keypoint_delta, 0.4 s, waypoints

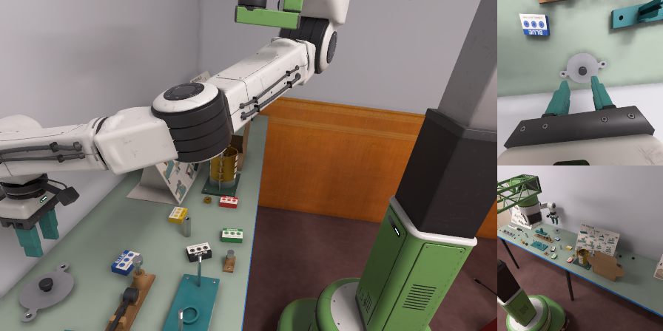R -378 444 462, 0 100 1, -2 1 -100, 41. Base. Camera 586, 5 44 90, 99 -10 0

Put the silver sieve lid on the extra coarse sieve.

R491588496497501498502500498 B500500500
